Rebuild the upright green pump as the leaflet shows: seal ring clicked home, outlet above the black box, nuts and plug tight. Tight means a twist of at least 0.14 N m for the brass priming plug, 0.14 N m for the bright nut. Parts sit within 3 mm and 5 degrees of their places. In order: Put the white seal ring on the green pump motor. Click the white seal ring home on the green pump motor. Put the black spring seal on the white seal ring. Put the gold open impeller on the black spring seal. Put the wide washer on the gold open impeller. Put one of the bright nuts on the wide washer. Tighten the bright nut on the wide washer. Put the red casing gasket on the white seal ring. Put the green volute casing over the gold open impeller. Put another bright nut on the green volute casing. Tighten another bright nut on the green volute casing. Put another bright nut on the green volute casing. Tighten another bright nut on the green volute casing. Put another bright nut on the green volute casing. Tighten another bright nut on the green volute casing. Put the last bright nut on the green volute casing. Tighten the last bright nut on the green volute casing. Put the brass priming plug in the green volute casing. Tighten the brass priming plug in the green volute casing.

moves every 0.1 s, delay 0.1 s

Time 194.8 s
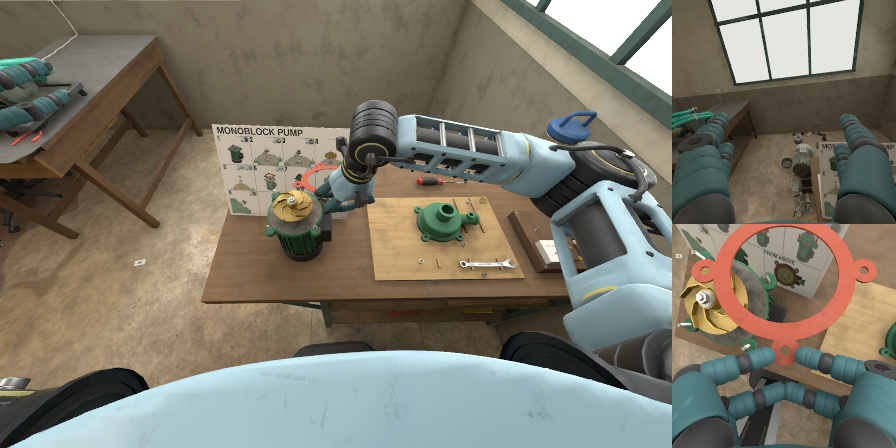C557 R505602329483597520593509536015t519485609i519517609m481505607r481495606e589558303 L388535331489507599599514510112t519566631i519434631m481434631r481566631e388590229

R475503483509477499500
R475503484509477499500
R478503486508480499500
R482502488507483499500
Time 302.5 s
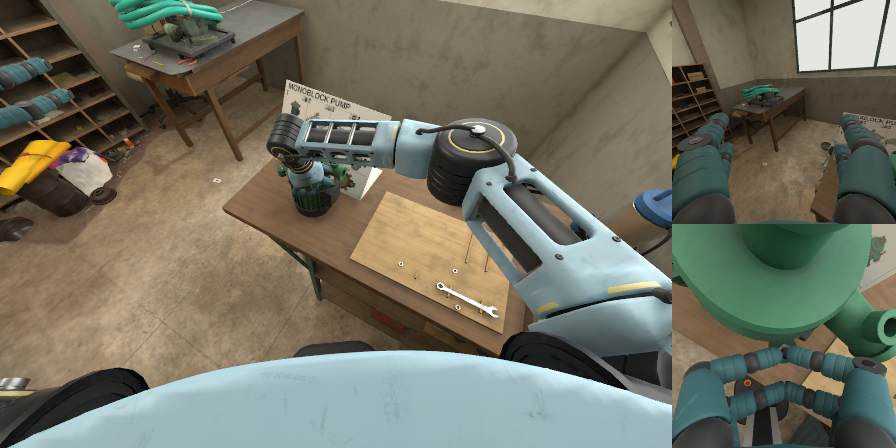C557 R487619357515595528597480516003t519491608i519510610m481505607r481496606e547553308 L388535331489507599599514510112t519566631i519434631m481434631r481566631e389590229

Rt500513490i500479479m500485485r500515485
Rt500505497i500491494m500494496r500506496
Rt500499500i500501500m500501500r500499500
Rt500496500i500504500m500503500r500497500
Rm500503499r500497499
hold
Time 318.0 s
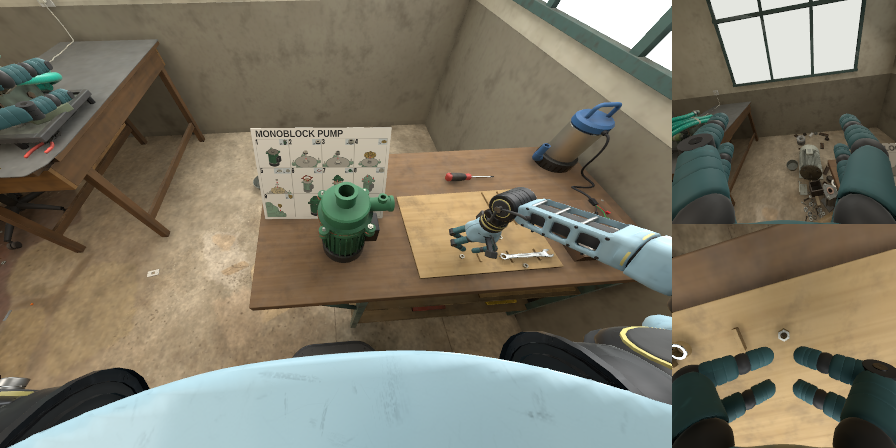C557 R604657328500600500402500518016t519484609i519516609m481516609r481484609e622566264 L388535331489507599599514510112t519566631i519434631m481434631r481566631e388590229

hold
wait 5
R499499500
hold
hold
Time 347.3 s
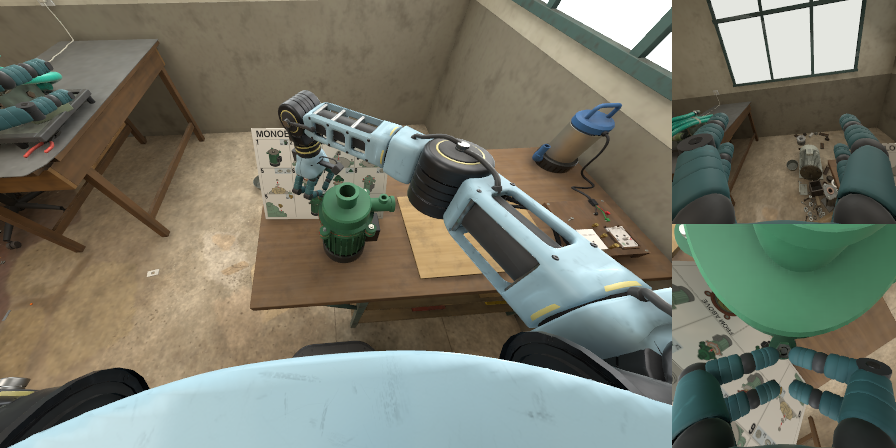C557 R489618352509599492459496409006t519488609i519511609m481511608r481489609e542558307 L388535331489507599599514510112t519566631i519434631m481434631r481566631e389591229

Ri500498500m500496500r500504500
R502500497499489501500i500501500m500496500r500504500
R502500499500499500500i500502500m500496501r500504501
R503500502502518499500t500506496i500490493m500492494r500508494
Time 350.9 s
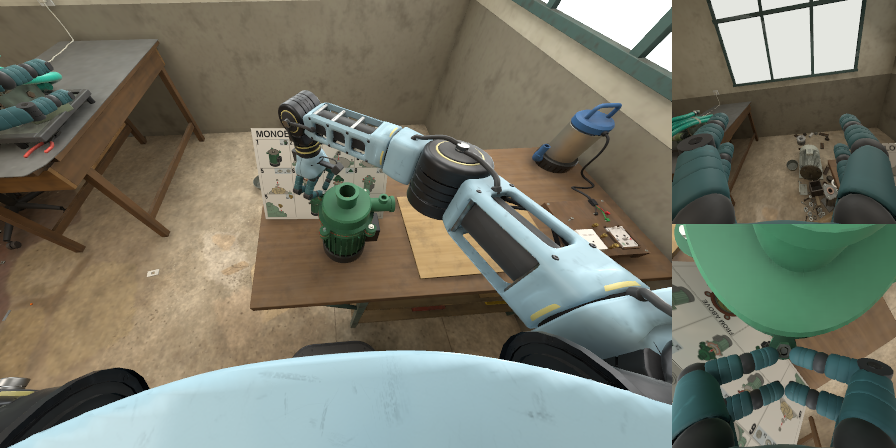C557 R489619352509599492451497413008t519488609i519512609m481509607r481492607e542559307 L388535331489507599599514510112t519566631i519434631m481434631r481566631e389591229

Rt500503500i500495500r500504501
R501500497499489501500t500503498i500496497m500497498r500503497
R501501498500499500500t500503497i500495496m500497497r500504496
R502501501502518499500t500505497i500493495m500495496r500505496
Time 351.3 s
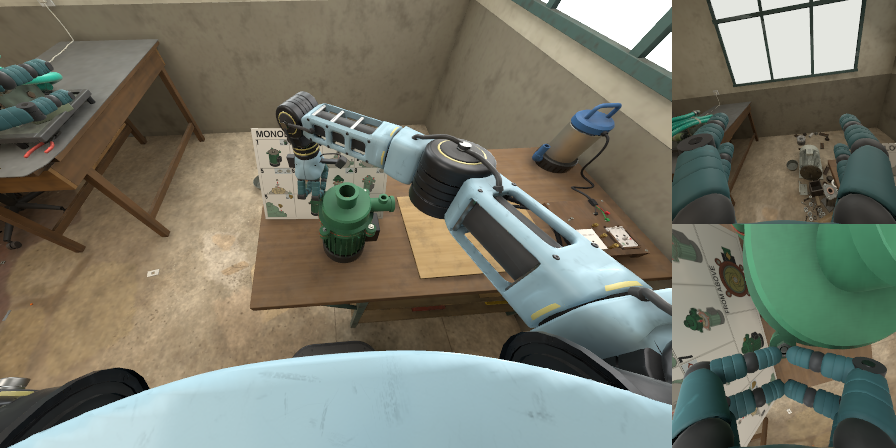C557 R489618351509599492480494402003t519491609i519510610m481507609r481494609e543558307 L388535331489507599599514510112t519566631i519434631m481434631r481566631e389591229

R504501504503539497500r500506496
R506500507505555496500i500492495m500494496
R507500507506562495500
R509500506506565495500t500506496i500491493m500493495r500507495
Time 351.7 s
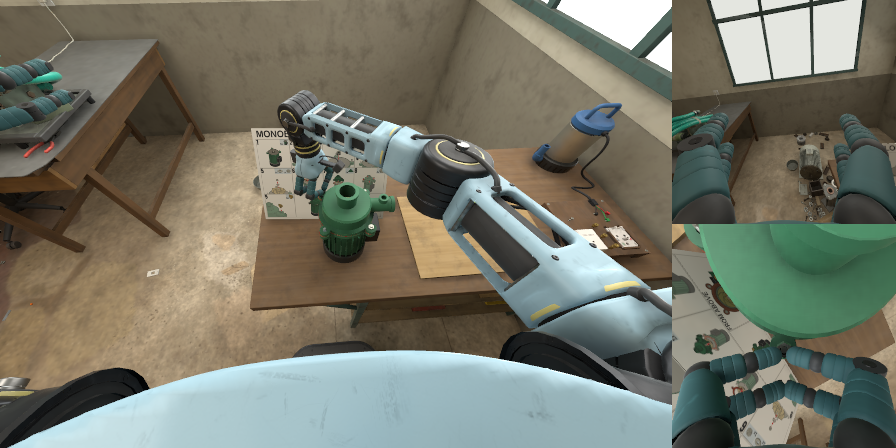C557 R490618353509599492437499422003t519491609i519510609m481506608r481495608e542558307 L388535331489507599599514510112t519566631i519434631m481434631r481566631e389591229

R510500505506563495500t500505496i500493495m500495496r500505496
R508500502505546496500t500502499i500498499m500498499r500502499
R505500500503527498500t500499500i500501500m500501500r500499500
Rt500497500i500504501m500503500r500497500
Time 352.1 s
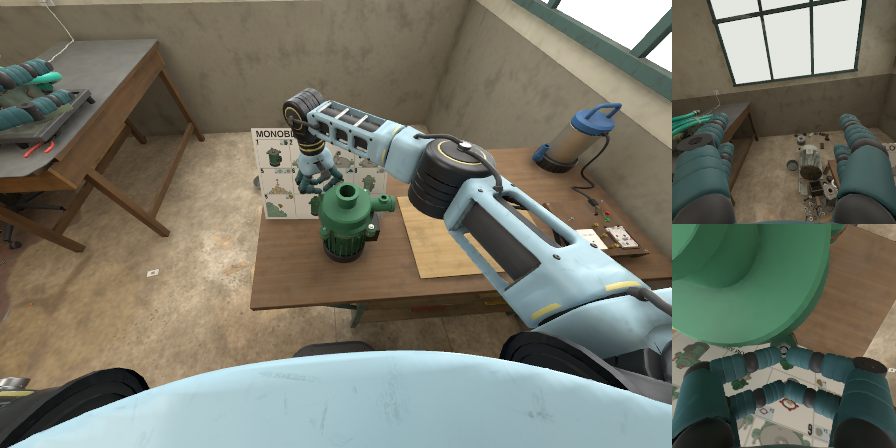C557 R492618355509599492406506467003t519490610i519510609m481507608r481494609e543558307 L388535331489507599599514510112t519566631i519434631m481434631r481566631e389591229

R502500499m500503500
hold
Ri500501500m500503500r500496500
Ri500499499
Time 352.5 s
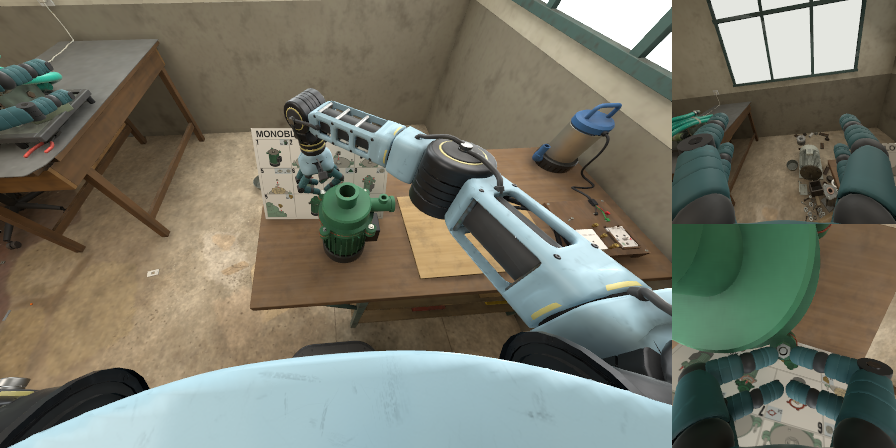C557 R492619355509599492405506471009t519487610i519513610m481510608r481491608e543559307 L388535331489507599599514510112t519566631i519434631m481434631r481566631e389591229

hold
R501499498500497500500i500499500m500501501
R498500497498480502500
R495500495496461503500
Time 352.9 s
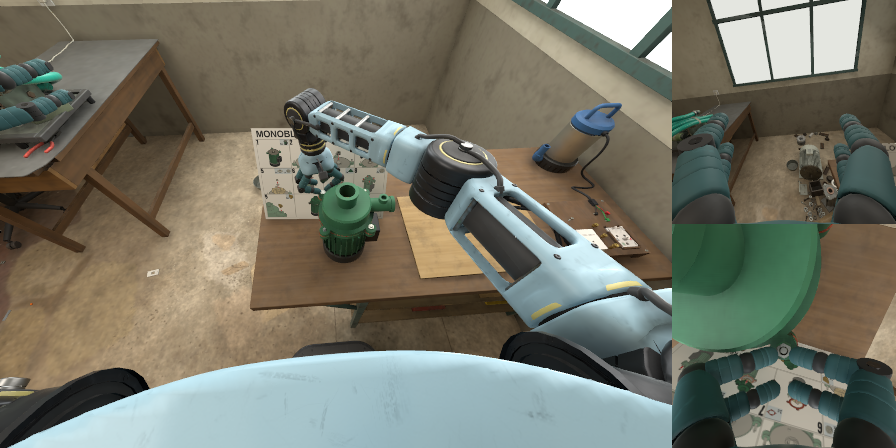C557 R492619355509599492406506466008t519487610i519512609m481512609r481488609e543559307 L388535331489507599599514510112t519566631i519434631m481434631r481566631e389591229

R494500494495446505500
R494499492495438505500
R495499491495435505500
R496499490495438505500t500506500i500495500m500495500r500504501
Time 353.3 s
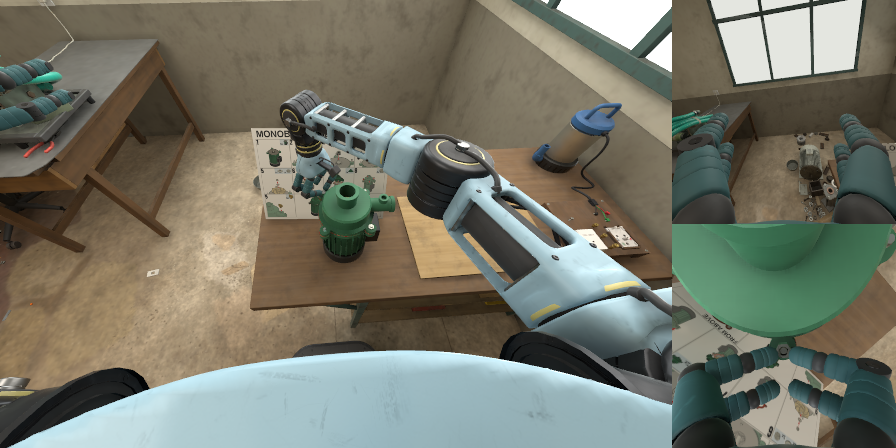C557 R490619353509599492444499417008t519487610i519512609m481512609r481488609e542558307 L388535331489507599599514510112t519566631i519434631m481434631r481566631e389591229

R498499492496455504500
Rt500506500i500500499m500495500r500505501
R501501496498489501500t500499499i500501499m500495500r500505500
R501501498499499500500t500507494i500489492m500491493r500509493
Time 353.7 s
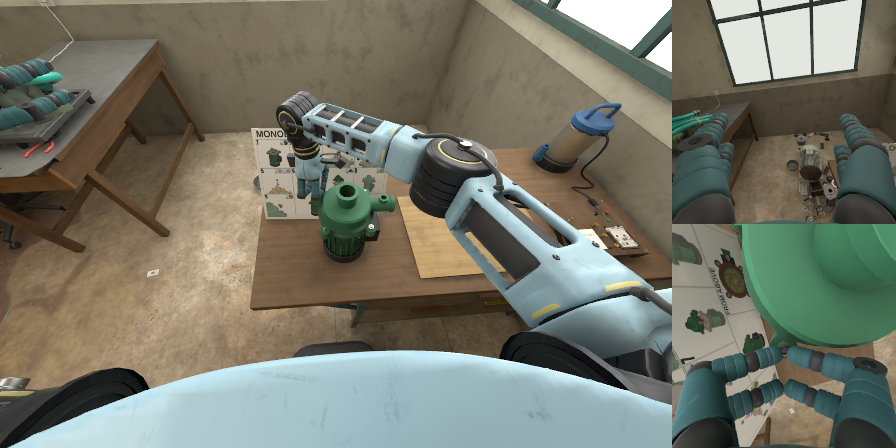C557 R489618352509599492479494402003t519492610i519511610m481507609r481492610e543558307 L388535331489507599599514510112t519566631i519434631m481434631r481566631e389591229

R502501500502518499500t500513488i500479482m500483482r500517482
R503500504504539497500t500518483i500475473m500479473r500521473
R505500506505555496500m500480476r500520476e495504498
R507500507506562495500m500480478r500520478
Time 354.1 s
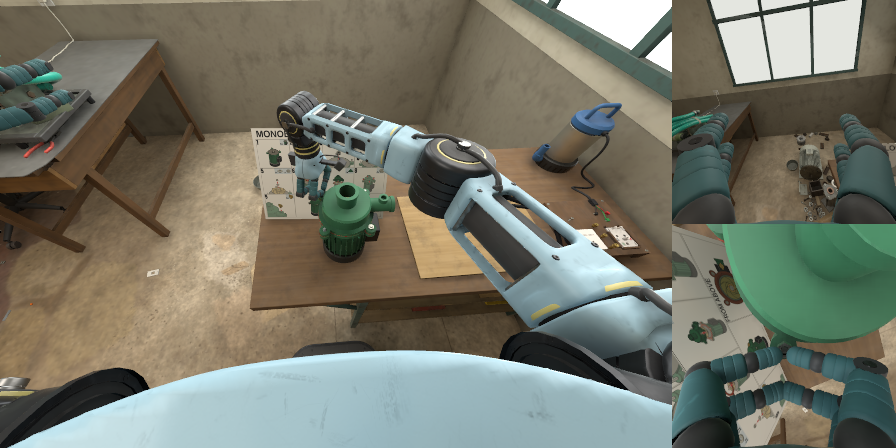C557 R489618353509599492451497413002t519491609i519510609m481504606r481495607e542558307 L388535331489507599599514510112t519566631i519434631m481434631r481566631e389591229

R509500506506565495500m500481479
R509500504506562495500t500514487i500480481m500484485r500516484
R508500502505546496500t500506496i500492495m500494496r500506496
R505500500503524498500t500499500i500502500m500501500r500499500
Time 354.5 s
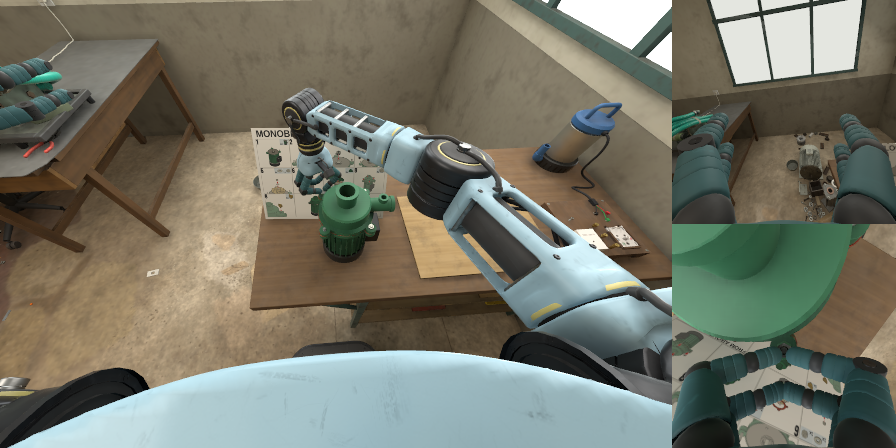C557 R491618354509599491410504456002t519491610i519510609m481504607r481495607e542559307 L388535331489507599599514510112t519566631i519434631m481434631r481566631e389591229

R500500498500492500500t500497499i500504500m500503499r500497499
R496501496497465503500
R494500494495447504500t500497500i500501500r500499499
R494500492494438505500m500501500
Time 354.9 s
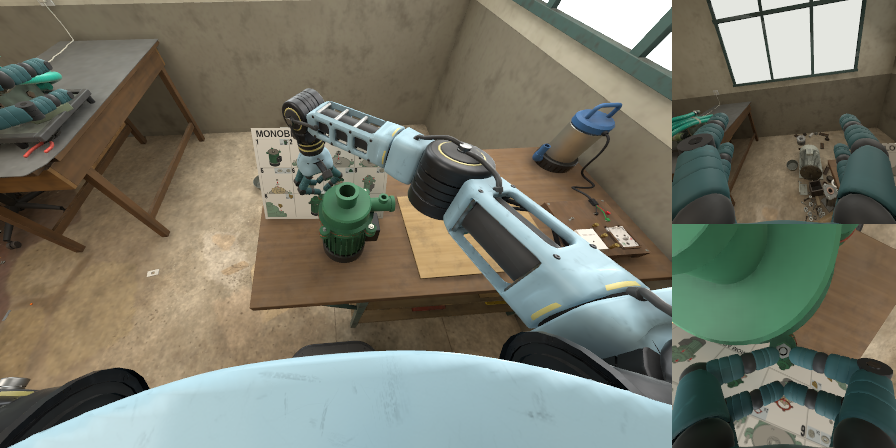C557 R491618354509599492414504448008t519488609i519513609m481507607r481492607e543559307 L388535331489507599599514510112t519566631i519434631m481434631r481566631e389591229

R495499491494435505500
R496499490494438505500t500505500i500495500m500498503r500503502
R498499492496455504500
Rt500505500m500497502r500503502
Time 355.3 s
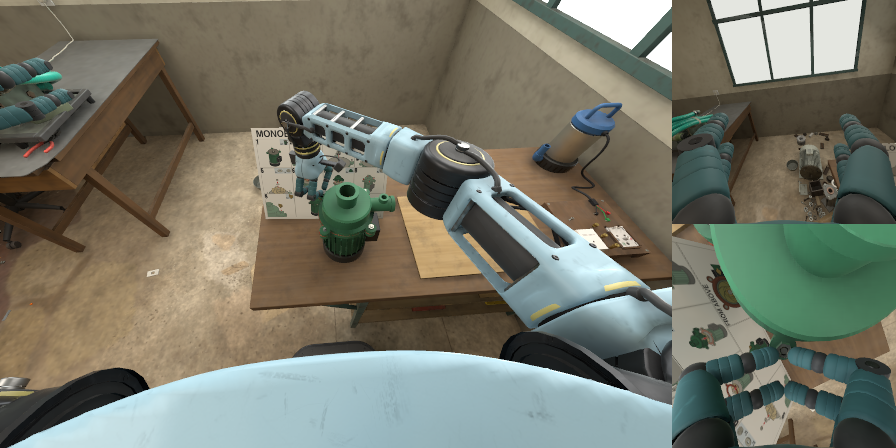C557 R489618352509599492466495406004t519489609i519510609m481507608r481493608e542559307 L388535331489507599599514510112t519566631i519434631m481434631r481566631e389590229

R501500497t500503498i500496497m500497498r500503498
R501501498500499500500i500495495m500497496
R502501501502518499500t500504497i500493495m500495496r500505496
R504500504504539497500i500492495m500494496r500506496
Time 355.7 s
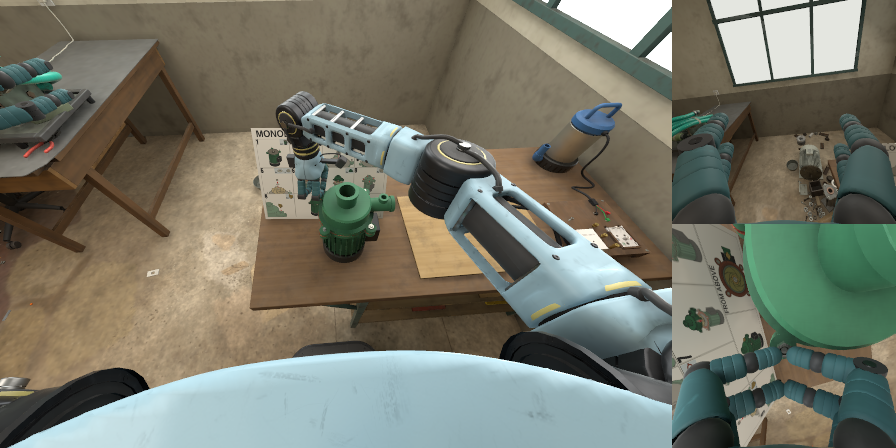C557 R489618351510599492476494403003t519491609i519510609m481506608r481494608e543558307 L388535331489507599599514510112t519566631i519434631m481434631r481566631e389590229

R505500507505555496500
R507500507506562495500t500506497i500491495m500494496r500506496
R509500506506564495500t500506496i500491494m500493495r500507495
R510500505506562495500t500505497i500493495m500495496r500505496
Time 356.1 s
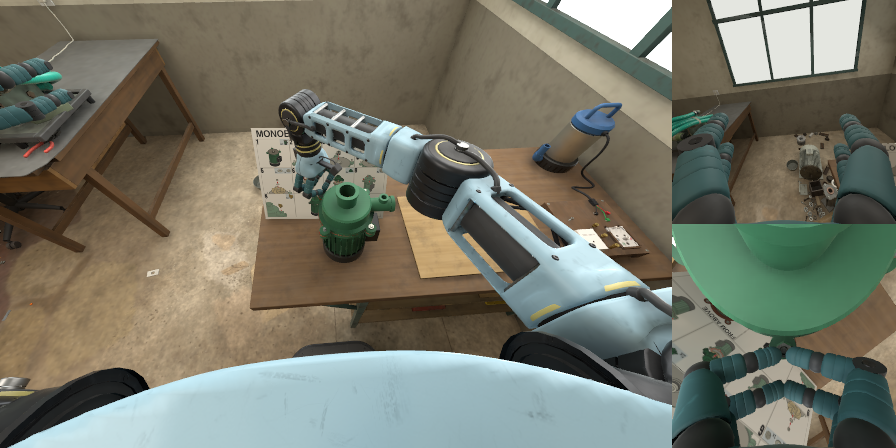C557 R490618354509599492430501429003t519490610i519509609m481506608r481494608e542558307 L388535331489507599599514510112t519566631i519434631m481434631r481566631e389590229

R508500503505546496500t500502499i500498499m500498499r500502499
R505500500503524498500t500499500i500501500m500501500r500499500
R500500498500492501500t500497499i500504500m500503500r500497500
R496501496497465503500
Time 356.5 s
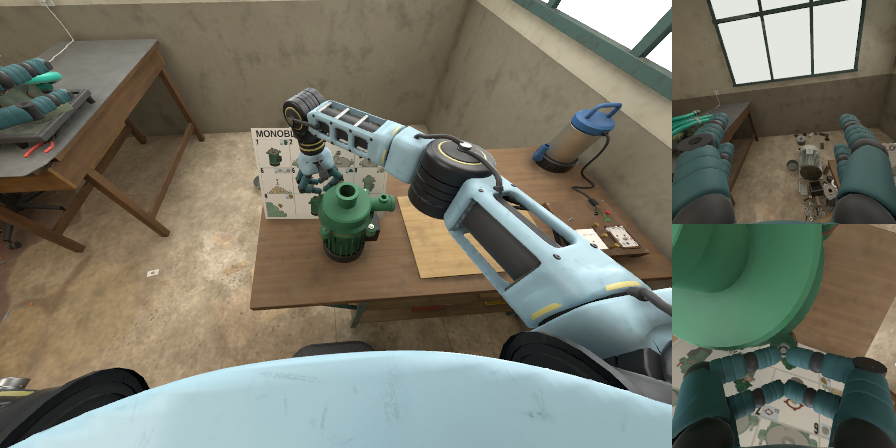C557 R492618355509599492407506465004t519489609i519510609m481507609r481493609e543559307 L388535331489507599599514510112t519566631i519434631m481434631r481566631e389590229

R494500494495446505500
R494499492494438505500i500500501m500503500r500496500
R495499490494435505500i500499500m500503500
R496499490494438505500t500505500i500495500m500496501r500504501
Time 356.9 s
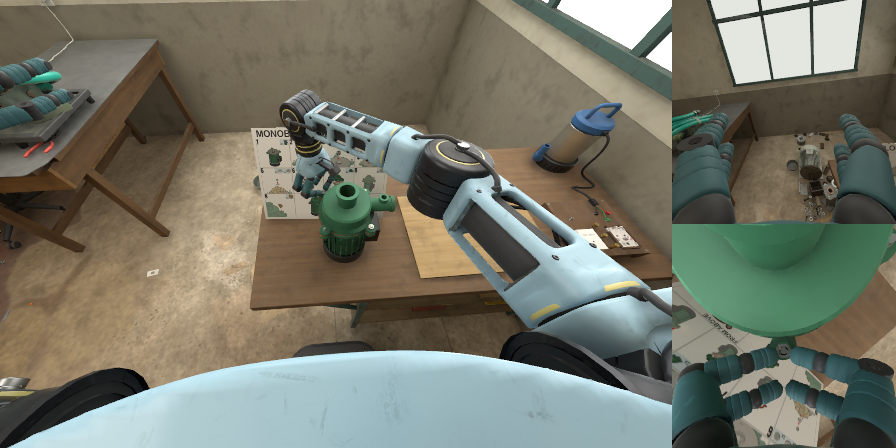C557 R490618353509599492437499423009t519487609i519513609m481510608r481490608e542558307 L388535331489507599599514510112t519566631i519434631m481434631r481566631e389590229

R498499492496455504500i500495500m500496501r500504501
Rt500505500i500497500m500495500r500505500
Rt500503498i500495497m500496497r500504497
R501501498500499500500i500495495m500496496r500504496
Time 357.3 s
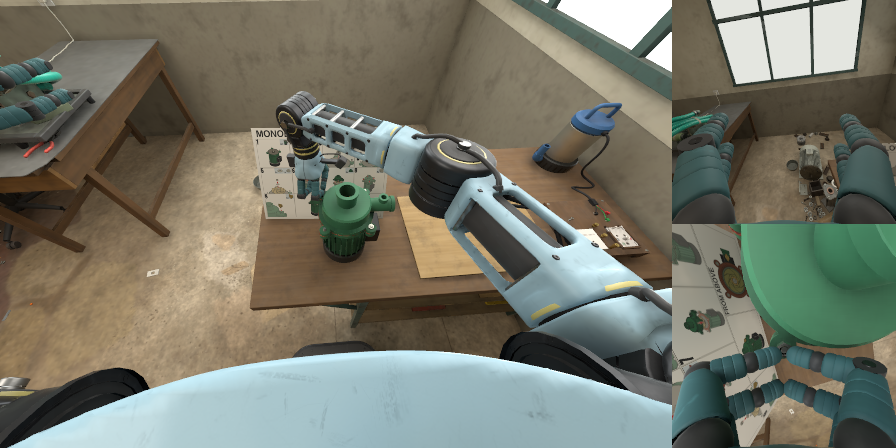C557 R489618351509599492479494402003t519491609i519510610m481507609r481493609e543558307 L388535331489507599599514510112t519566631i519434631m481434631r481566631e389590229

R502501501502518499500t500504497i500492495m500495496r500506496
R504501505504539497500i500492495m500495496
R506500507505554496500
R507500507506562495500t500506497i500491495m500494496r500506496
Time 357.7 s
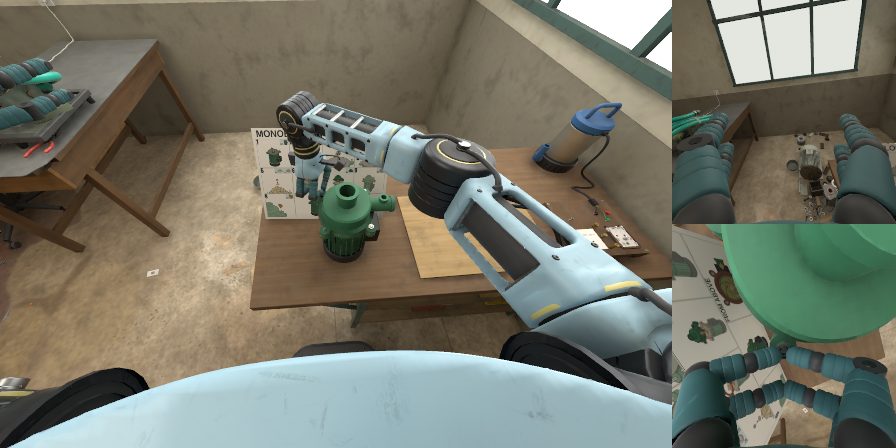C557 R489618353509599492451498413003t519491609i519510609m481506608r481494608e542558307 L388535331489507599599514510112t519566631i519434631m481434631r481566631e389591229

R509500506506565495500t500506496i500491494m500493495r500507495
R510500505506563495500t500505497i500493495m500494496r500505496
R508500502504546497500t500502499i500498499m500498499r500502499
R505500500503524498500t500499500i500502500m500501500r500499500
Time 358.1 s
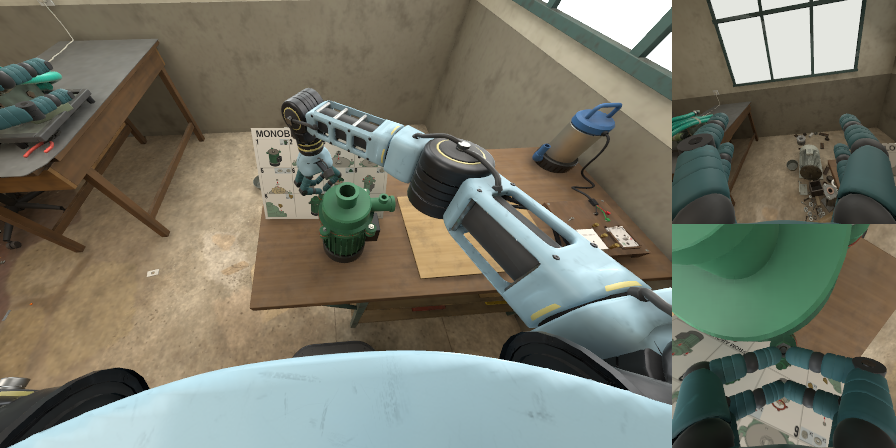C557 R492618355509599491408505461003t519490610i519509609m481506608r481494608e543558307 L388535331489507599599514510112t519566631i519434631m481434631r481566631e389590229

R500500498500492501500t500497499i500504500m500504500r500497500
R496501496497465503500
R494500494495447505500
R494499492494438505500i500500501m500503500r500496500
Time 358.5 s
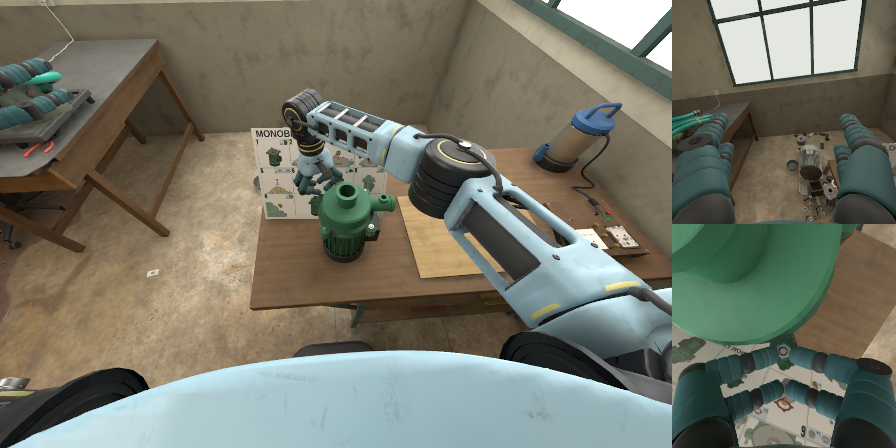C557 R491619354509599492414504449008t519488609i519513609m481509608r481492608e543558307 L388535331489507599599514510112t519566631i519434631m481434631r481566631e389591229

R495499490494435505500i500499500
R496499490495438505500t500501501m500502501e500503500
R498499492496454504500
Rt500501500
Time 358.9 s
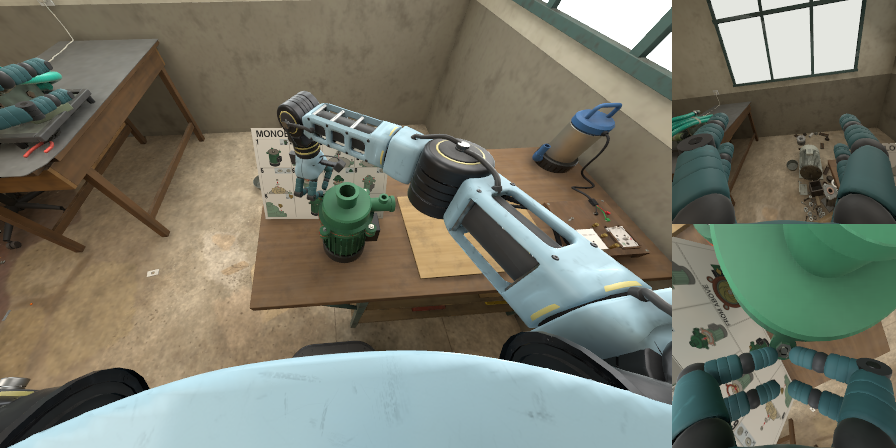C557 R489619351509599492471495404008t519488609i519512609m481512609r481488609e543559307 L388535331489507599599514510112t519566631i519434631m481434631r481566631e389591229

hold
hold
hold
hold
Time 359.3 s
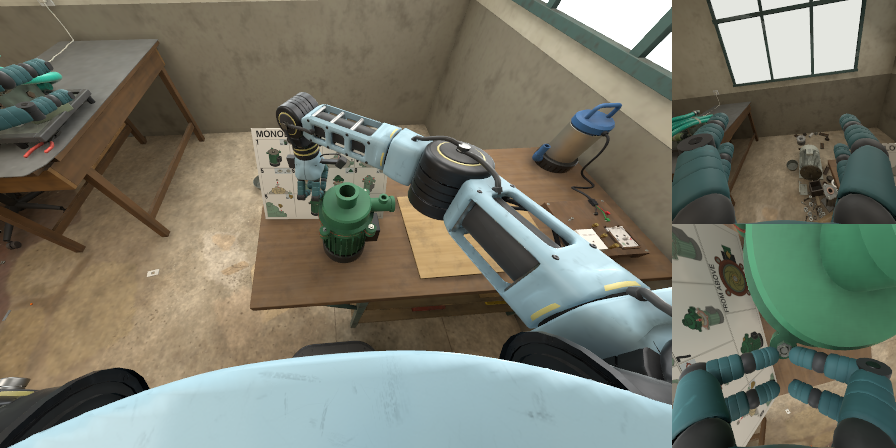C557 R489619351509599492481494402007t519488609i519512609m481512609r481488609e543559307 L388535331489507599599514510112t519566631i519434631m481434631r481566631e389591229

Rt500505500i500495500m500495500r500505500
hold
Rt500505500i500495500m500495500
R502500499500503500500t500499500i500500499m500495500r500505501
R503501501502520499500t500504497i500493495m500495496r500504497
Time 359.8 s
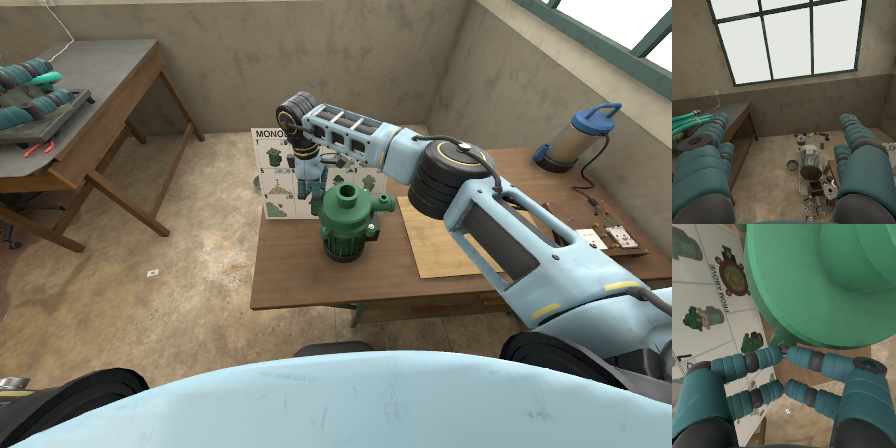C557 R489618351509599492481494402003t519491610i519510610m481507609r481492609e543559307 L388535331489507599599514510112t519566631i519434631m481434631r481566631e389591229

R504501504504539497500t500510491i500484486m500487487r500513488
R506501506505554496500t500516485i500477476m500480477r500519477
R507501507506562495500t500517483i500476473m500480476r500520477
R509500506506565495500m500481478r500519479
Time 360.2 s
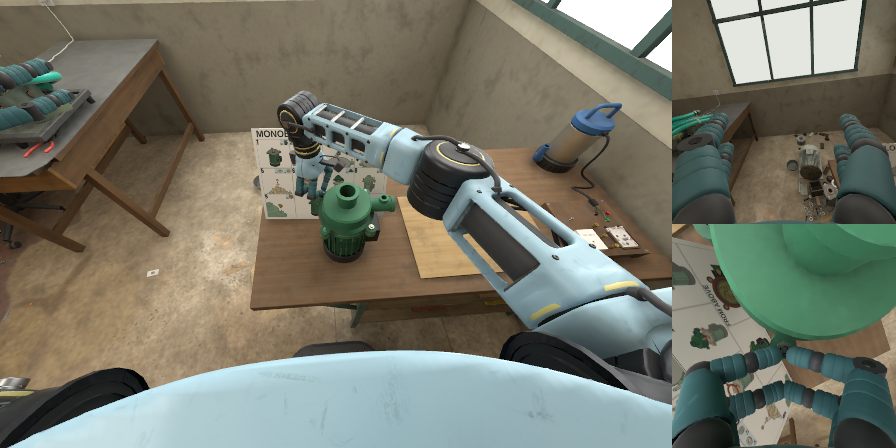C557 R489618353509599492451497413002t519491609i519510609m481505607r481495607e542559307 L388535331489507599599514510112t519566631i519434631m481434631r481566631e389591229

R510500504506562495500t500514487i500480481m500484484r500515485
R508500502505546496500t500505496i500492495m500494496r500506496
R505500500503523498500t500499500i500501500m500501500r500499500
R500500498500492500500t500497500i500504501m500503500r500497500
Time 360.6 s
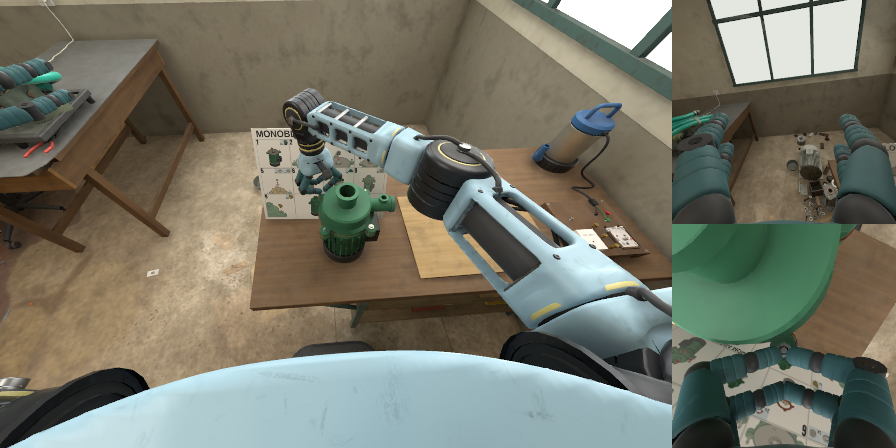C557 R492618354509599492408505461003t519490610i519510609m481505607r481495606e543559307 L388535331489507599599514510112t519566631i519434631m481434631r481566631e389591229

R496500496497465503500
R494500494495447504500
R494500492494439505500i500501500
R495499490494436505500m500503500r500498500
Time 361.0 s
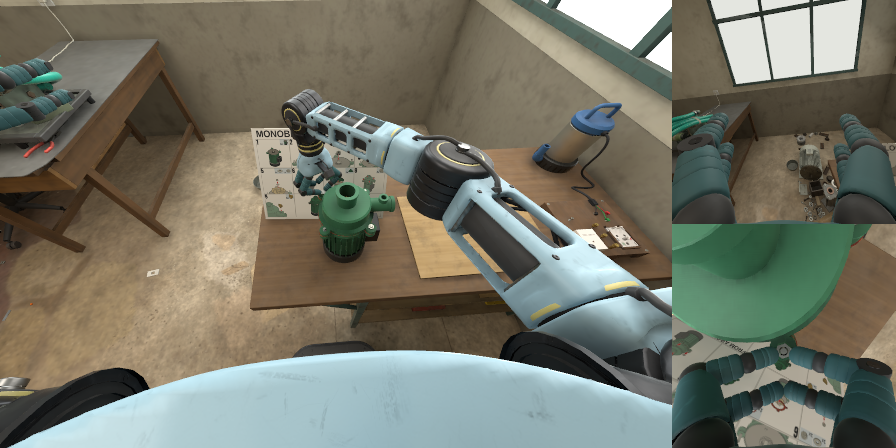C557 R491619354509599492419503442008t519488610i519513609m481508607r481492607e542559307 L388535331489507599599514510112t519566631i519434631m481434631r481566631e389591229

R496499490494438506500t500506500i500495500m500497502r500503503
R498499492496455504500m500497502
R500499495498474503500t500501500i500495500r500503502
R501500496499489501500t500503497i500495496m500497497r500503497
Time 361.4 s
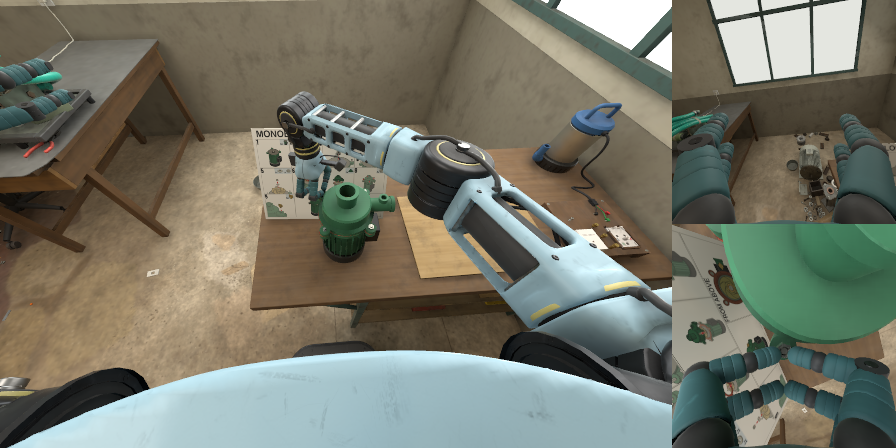C557 R489618352509599492471495404003t519491610i519511610m481507609r481493609e543559307 L388535331489507599599514510112t519566631i519434631m481434631r481566631e389591229

R501501498500499500500r500503496
R502501502502518499500t500505497i500494496m500495496r500505496
R504500505504539497500i500494496
R505500507505554496500t500506497i500493495m500494496r500505496
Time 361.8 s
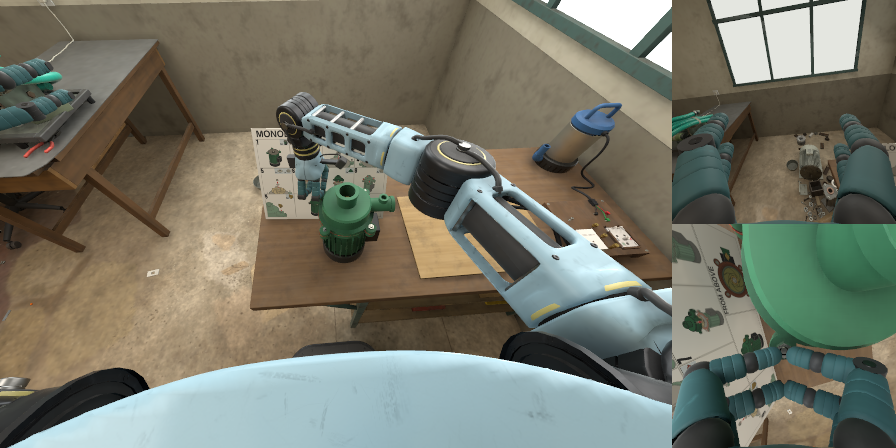C557 R489619352509599492471495404003t519491609i519510609m481506608r481494608e543559307 L388535331489507599599514510112t519566631i519434631m481434631r481566631e389591229

R507500507506562495500i500492495r500506496
R509500506506565495500
R509500505506562495500t500505497i500493496m500495497r500505497
R508500502505546496500t500502499i500498499m500498499r500502499
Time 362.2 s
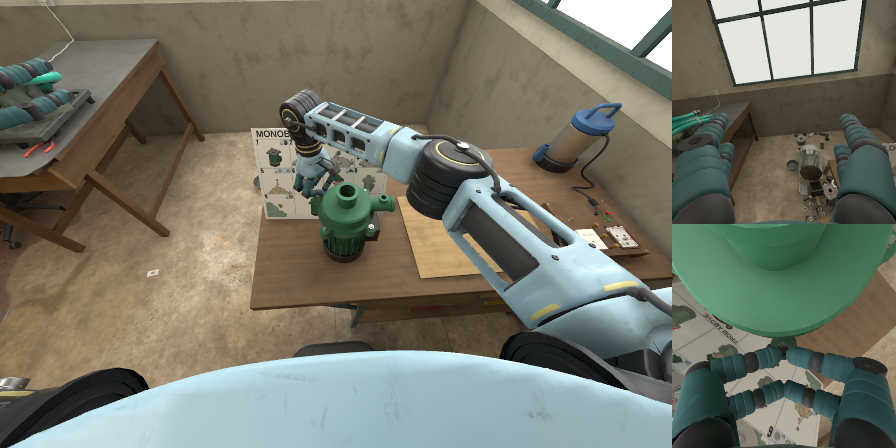C557 R491619354509599492419503442003t519491610i519510609m481506608r481494608e542559307 L388535331489507599599514510112t519566631i519434631m481434631r481566631e389591229

R504500500503523498500t500499500i500501500m500501500r500499500
R500500498499492501500t500497500i500504501m500503500r500497500
R496501496497465503500i500504500r500497499
R494500494495447505500t500497500
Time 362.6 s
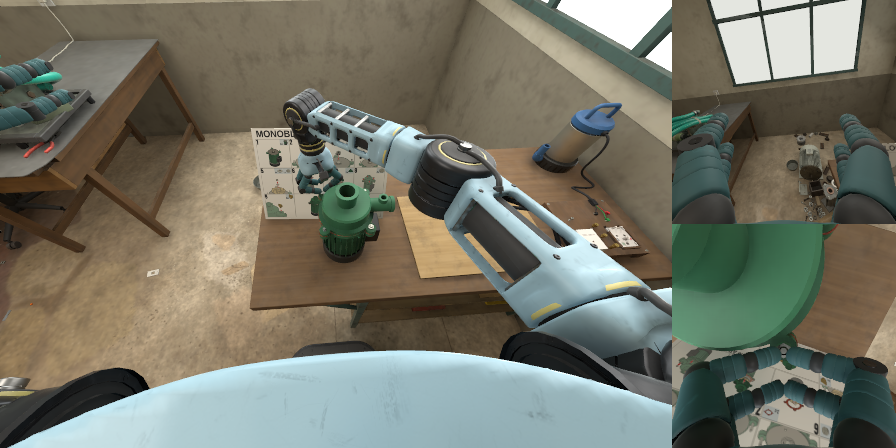C557 R492619355509599492407506465004t519490610i519510609m481507609r481493609e543559307 L388535331489507599599514510112t519566631i519434631m481434631r481566631e389591229

R494500492495438505500i500500499
R495499490494435505500i500499500m500501500r500499500
R497499490495438505500t500506499i500495500m500496501r500504501
R498499492496455504500t500506499
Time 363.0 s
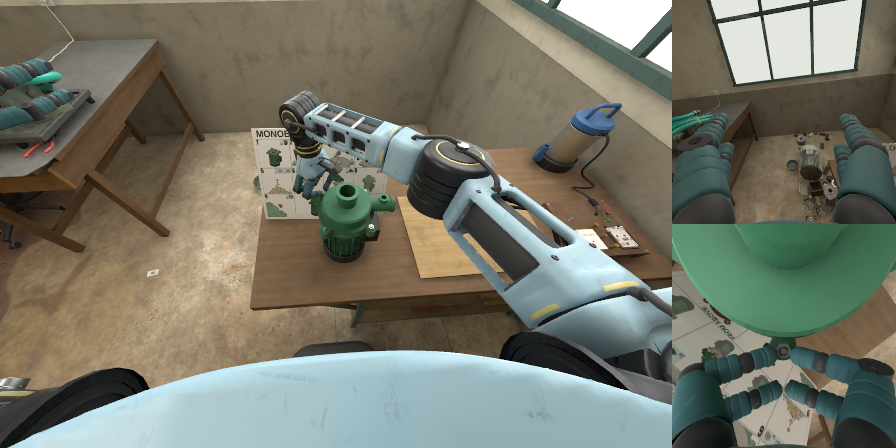C557 R490619353509599492444498417009t519487610i519513609m481509608r481491608e542558307 L388535331489507599599514510112t519566631i519434631m481434631r481566631e389591229

Ri500495500r500504501
Rt500502498i500496497m500496497r500503498
R501500498500499500500t500503498i500495496m500496496r500503497
R502501501501518499500t500504497i500493495m500494495r500505496
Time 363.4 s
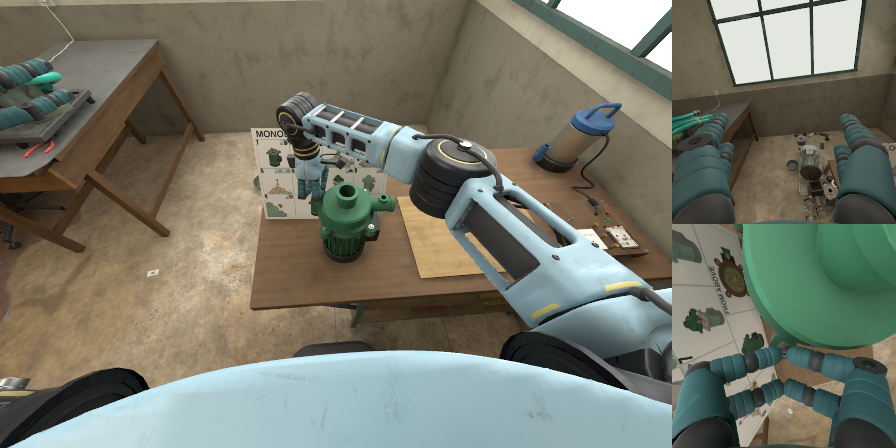C557 R489619351509599492480494402003t519491609i519510610m481506609r481493609e543558307 L388535331489507599599514510112t519566631i519434631m481434631r481566631e389591229

R504500505503539497500t500505497r500506496
R505500506505554496500
R507500507506562495500i500492494m500493495
R509500506506564495500t500506496i500491494r500507495
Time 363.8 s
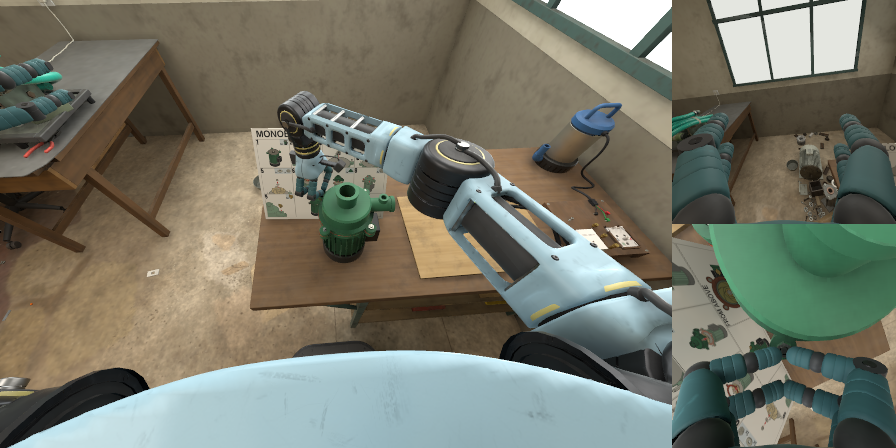C557 R490619353509599492444498417003t519491609i519510609m481505609r481494608e542558307 L388535331489507599599514510112t519566631i519434631m481434631r481566631e389591229

R509500505506562495500t500505497i500493495m500494496r500505496e500505499
R508500502505546496500t500502499i500498499m500498499r500502499
R505500500503524498500t500499500i500501500m500501500r500499500
R500500498500492501500t500497500i500504501m500504500r500497500
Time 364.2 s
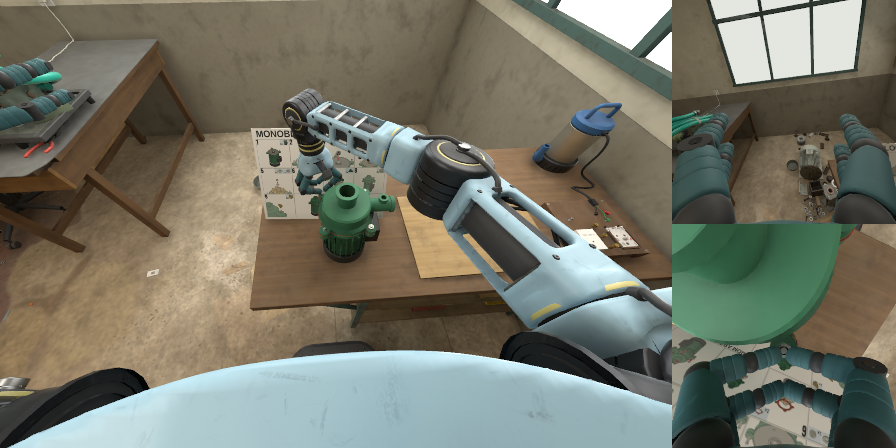C557 R492619355509599492407506465003t519490610i519510609m481506609r481494609e543559307 L388535331489507599599514510112t519566631i519434631m481434631r481566631e389591229

R496500496497465503500
R494500494495447504500
R494500492494438505500t500499500i500500499r500499500
R495500490494435505500i500499500m500503500r500497500
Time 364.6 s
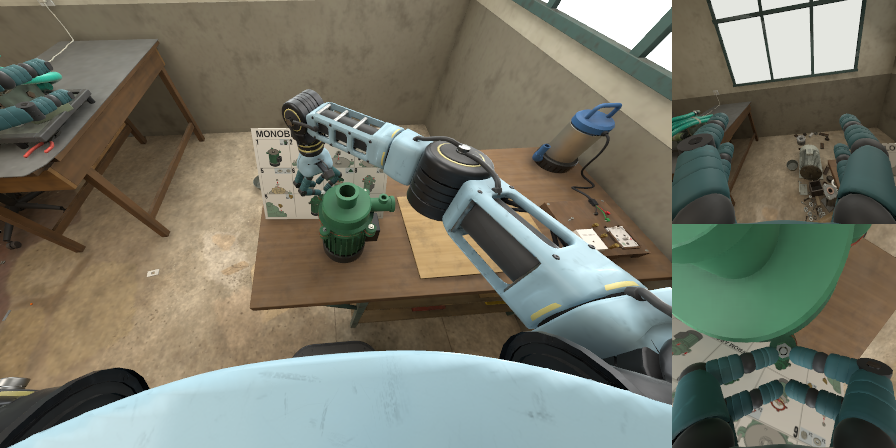C557 R491619354509599492419503442009t519488610i519513610m481509609r481491608e542559307 L388535331489507599599514510112t519566631i519434631m481434631r481566631e389591229

R496499490495438505500t500506500i500495500m500495501r500504501
R498499492496455504500t500505500i500495500m500495500
Rt500501500i500500499
R501500497499489501500t500503497i500495497m500496497r500503497
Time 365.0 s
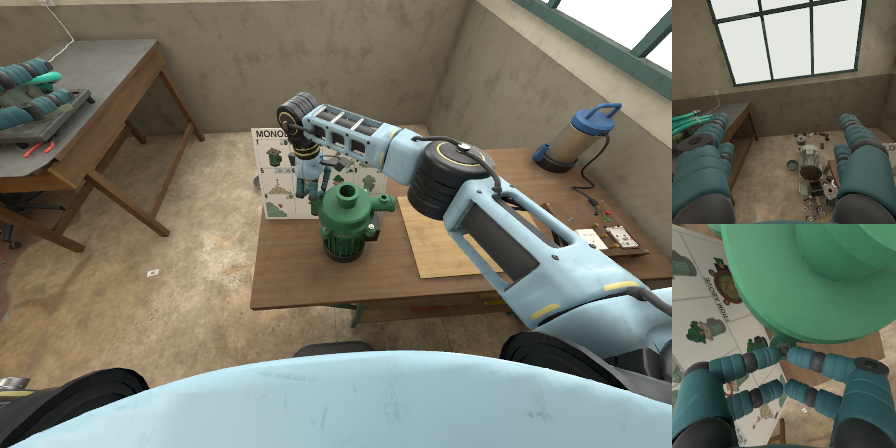C557 R489619352509599492471495404003t519490610i519510610m481507610r481493609e543559307 L388535331489507599599514510112t519566631i519434631m481434631r481566631e389591229

R501500498500499500500m500496496r500503496
R502500501502518499500t500504498r500504496
R503500504503535497500i500494497m500496497
R503500504503535498500t500505498i500493496m500495497r500505497
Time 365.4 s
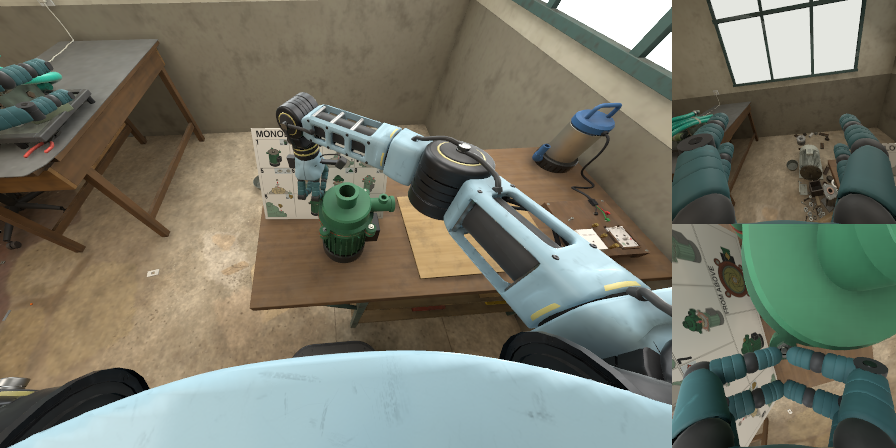C557 R489619351509599492476494403003t519491609i519510609m481506608r481494608e543559307 L388535331489507599599514510112t519566631i519434631m481434631r481566631e389591229

Rt500505497
R502500500i500492495m500494496r500506496
Rt500506496
Ri500491494m500493495r500507495
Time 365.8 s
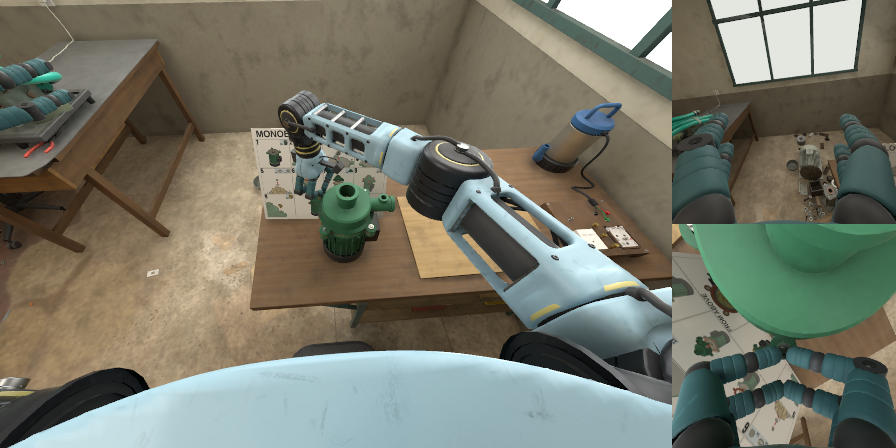C557 R489619353509599492448497414003t519491609i519510609m481505608r481494608e542559307 L388535331489507599599514510112t519566631i519434631m481434631r481566631e389591229

hold
R501500499501503499500t500507495i500490493m500492494r500508494
R503500501502520498500
R505500503504539497500t500508494i500489492m500491493r500509493
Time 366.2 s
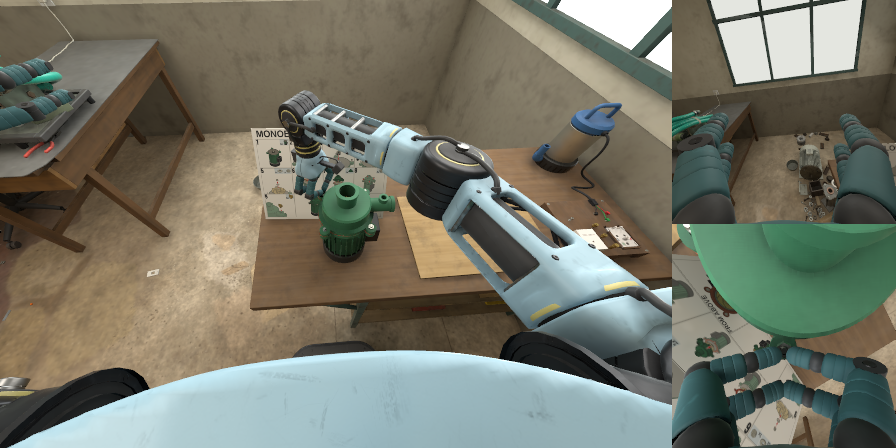C557 R489619353509599492446498416003t519491609i519510609m481505608r481494608e542559307 L388535331489507599599514510112t519566631i519434631m481434631r481566631e389591229

R508500505505554496500
R509500504506558495500t500507495i500491493m500493494r500507494
R508500502504545496500t500502498i500497498m500498498r500502498
R505500500502523498500t500499500i500501500m500501500r500499500
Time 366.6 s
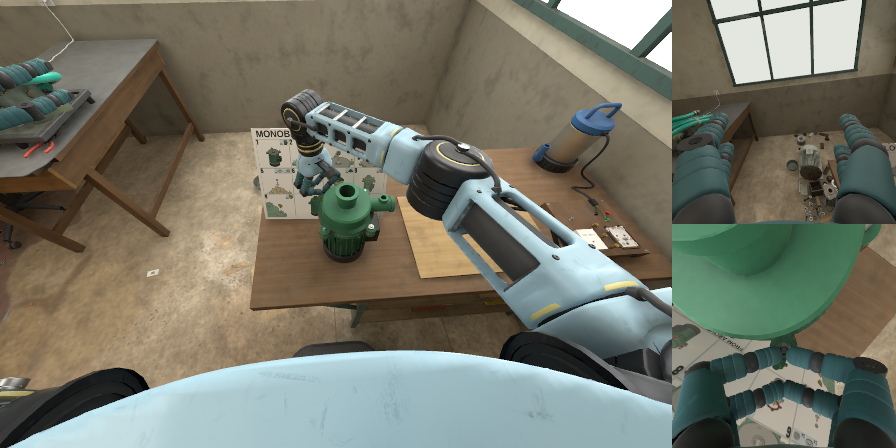C557 R491619354509599492414504449003t519491610i519510609m481505608r481494608e542559307 L388535331489507599599514510112t519566631i519434631m481434631r481566631e389591229

R500500498499492501500t500497500i500504501m500503500r500497500
R496500496497465503500t500497500m500503500r500497500
R494500494496447504500t500497500
R494500492495438505500i500501500
